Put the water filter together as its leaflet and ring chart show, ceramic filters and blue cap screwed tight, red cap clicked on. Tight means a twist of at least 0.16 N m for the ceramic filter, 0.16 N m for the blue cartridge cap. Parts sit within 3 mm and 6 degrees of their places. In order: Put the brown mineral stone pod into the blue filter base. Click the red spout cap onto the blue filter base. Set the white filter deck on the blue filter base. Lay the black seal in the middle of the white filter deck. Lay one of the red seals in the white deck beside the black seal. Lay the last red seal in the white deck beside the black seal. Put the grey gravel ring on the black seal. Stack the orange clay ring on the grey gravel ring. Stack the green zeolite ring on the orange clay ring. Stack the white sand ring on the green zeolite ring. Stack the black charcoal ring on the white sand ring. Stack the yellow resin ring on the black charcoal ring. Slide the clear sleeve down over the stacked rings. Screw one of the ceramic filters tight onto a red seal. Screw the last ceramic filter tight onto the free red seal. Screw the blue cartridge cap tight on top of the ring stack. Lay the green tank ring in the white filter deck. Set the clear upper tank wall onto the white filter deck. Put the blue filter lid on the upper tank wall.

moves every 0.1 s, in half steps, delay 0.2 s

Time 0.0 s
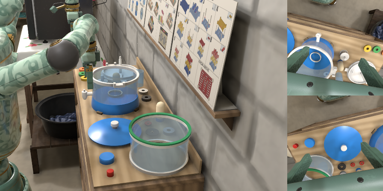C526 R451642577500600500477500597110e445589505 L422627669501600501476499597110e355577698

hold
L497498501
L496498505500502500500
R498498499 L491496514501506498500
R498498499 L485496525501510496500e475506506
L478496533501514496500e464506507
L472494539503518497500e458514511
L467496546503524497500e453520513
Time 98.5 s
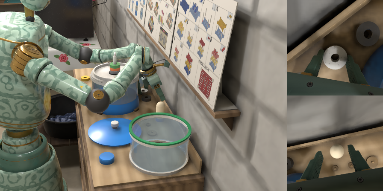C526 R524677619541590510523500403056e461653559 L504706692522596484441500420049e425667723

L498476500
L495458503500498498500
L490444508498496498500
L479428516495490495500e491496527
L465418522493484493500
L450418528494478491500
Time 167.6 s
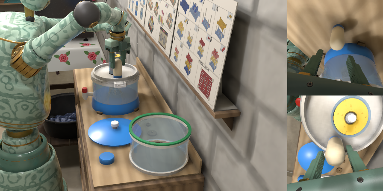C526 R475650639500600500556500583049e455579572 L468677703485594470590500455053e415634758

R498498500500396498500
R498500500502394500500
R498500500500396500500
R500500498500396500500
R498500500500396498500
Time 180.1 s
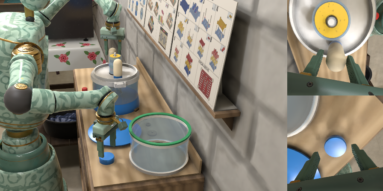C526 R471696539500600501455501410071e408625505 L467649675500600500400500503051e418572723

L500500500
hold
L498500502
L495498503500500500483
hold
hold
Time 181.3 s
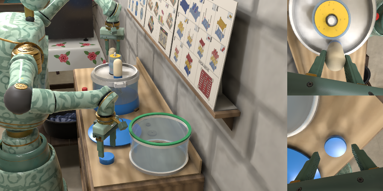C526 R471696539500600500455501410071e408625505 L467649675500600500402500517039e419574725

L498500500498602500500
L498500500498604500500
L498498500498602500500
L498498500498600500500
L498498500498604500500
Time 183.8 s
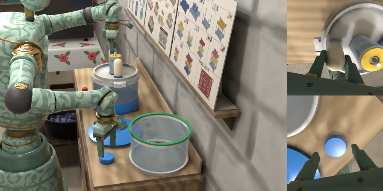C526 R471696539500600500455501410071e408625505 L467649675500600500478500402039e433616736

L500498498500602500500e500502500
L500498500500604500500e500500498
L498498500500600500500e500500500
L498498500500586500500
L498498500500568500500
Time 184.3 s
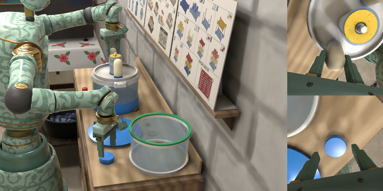C526 R471696539500600500455501410071e408625505 L467649675500600500407500462039e433616735

L498498500500540500500
hold
hold
L498498498500500500515
L498498500500500500510
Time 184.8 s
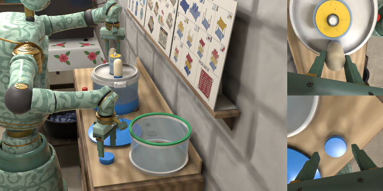C526 R471696539500600500455501410071e408625505 L467649675500600501400500503039e434619735

hold
L500498500
L500498500500494500500
L498500500500472500500
L498500500500446500500
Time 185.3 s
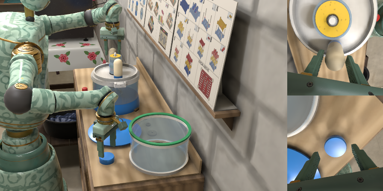C526 R471696539500600500455501410071e408625505 L467649675500600501400500503049e434618734

L498498500500422500500
L500498500500406500500
L500498502500400500500
L498498502500398500500
L498498500500396500500
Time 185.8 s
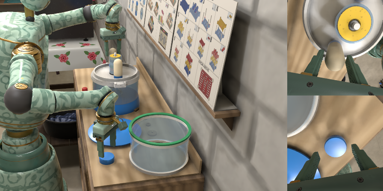C526 R471696539500600500455501410071e408625505 L467649675499600500419500442049e432610736

L498498500500396500500
L498498500500398500500
L498500500500398500500
L500500500500398500500
L500498500502400500500
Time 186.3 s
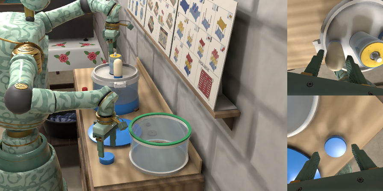C526 R471696539500600500455501410071e408625505 L467649675500600500503500400049e428598736

L498498500502400500500
L498498500500398500500
L498498500500396500500
L500498500500398500500
L500498500500398500500
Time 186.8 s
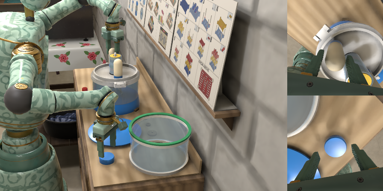C526 R471696539500600500455501410071e408625505 L467649675500600500584500445049e424588734

L500498500500398500500e482456478
L498500500500398500500
L498498502500398500500e489474482
L498498502500398502500e497494495
L500500502500398502500e502502498
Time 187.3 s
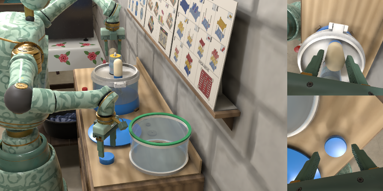C526 R471696539500600500455501410071e408625505 L467649675501600500589500546049e420578729

L500500500502398500500e502502498
L498498500502398500500e500500498
L498498500500398500500e500500502
L500500500500398500500e502502502
L500500500500398500500e500498498
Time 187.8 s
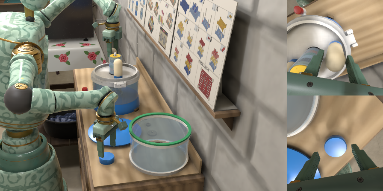C526 R471696539500600500455501410071e408625505 L467649675500600500522500597049e420578728

L498500500500398500500e498498498
L498498500500398500500e500502502
L500498502500398500500e500500500
L500498502500398500500
L498500500500400500500
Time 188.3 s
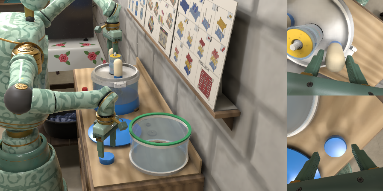C526 R471696539500600500455501410071e408625505 L467649675500600500432500574049e420577728

L498500500502412500500e489478480
L498498500500432500500e498492491
L500498500500462500500
hold
L498500500500498500500
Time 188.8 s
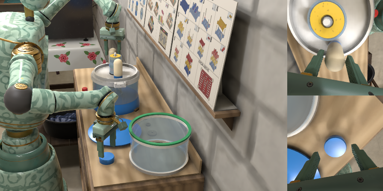C526 R471696539500600500455501410071e408625505 L467649675500600500400500504049e418572724

L498500500500500500485
hold
hold
hold
L500498500500506500500
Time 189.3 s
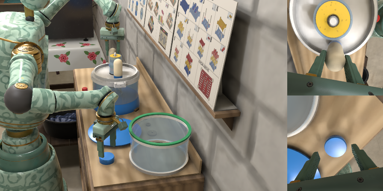C526 R471696539500600500455501410071e408625505 L467649675500600500400500503039e418572724

L500498500500528500500
L498498500500554500500
L498498500500578500500
L498498500498596500500
L500498500498602500500
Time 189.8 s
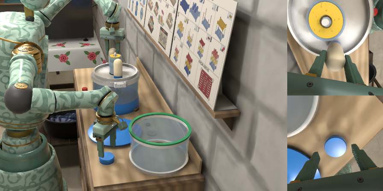C526 R471696539500600500455501410071e408625505 L467649675500600500405500531039e420577727

L500498500498602500500
L498498500498602500500
L498498500498602500500
L498498500498602500500
L498498500498602500500
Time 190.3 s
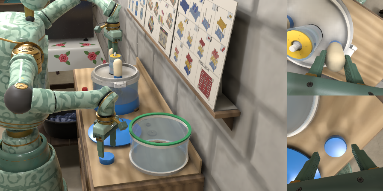C526 R471696539500600500455501410071e408625505 L467649675500600501470499595039e425588734

L498498500498602500500
L498498498498602500500
L498498498498604502500
L500498500498602502500
L498498500498602502500
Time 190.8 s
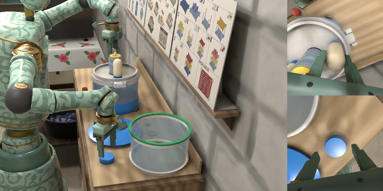C526 R471696539500600500455501410071e408625505 L467649675501600501562499579039e429599736

L498498500498600502500e514548501
L498498500498602502500
L498498500498602502500
L498498500500602502500
L498498498500602500500
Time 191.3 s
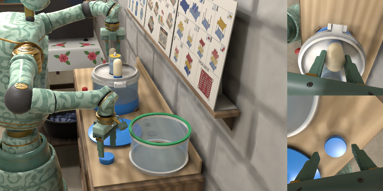C526 R471696539500600500455501410071e408625505 L467650675500600500600500495039e432611737

L498498498498602500500e507526493
L498498500500604500500e502512498
L498496500500604500500e500502500
L500498500500602500500e500498498
L500496500500602500500e500496498
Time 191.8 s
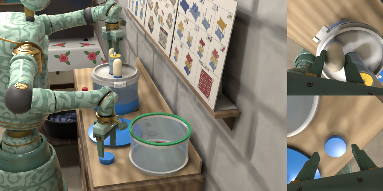C526 R471696539500600500455501410071e408625505 L467650675500600500544500410039e433616736

L498496500500602500500e500496500
L498498500500602500500e500496500
L498498500500602500500e500496500
L500496500500604500500e500496498
L500496500500604500500e500500500
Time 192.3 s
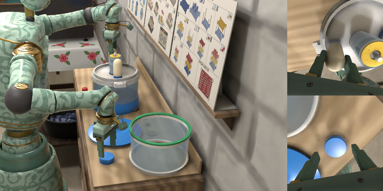C526 R471696539500600500455501410071e408625505 L467650675500600500452500413039e433616735

L498498500500604500500e500500500
L498498500498600500500
L500496500500586500500
L500496500500568500500
L500498500500540500500
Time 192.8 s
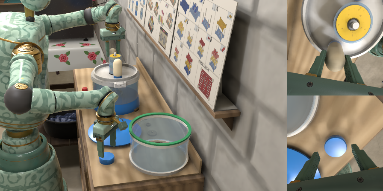C526 R471696539500600500455501410071e408625505 L467650675500600500402500478039e434619735

hold
hold
L500496500500500500514
L500496500500500500510
L498498500
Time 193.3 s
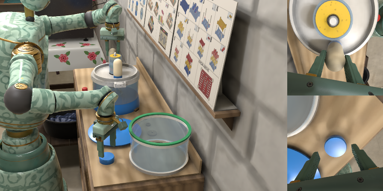C526 R471696539500600500455501410071e408625505 L467650675500600500400500503040e434620734

hold
L498500500500494500500
L498500500500472500500
L498500500500446500500
L500498502500422500500
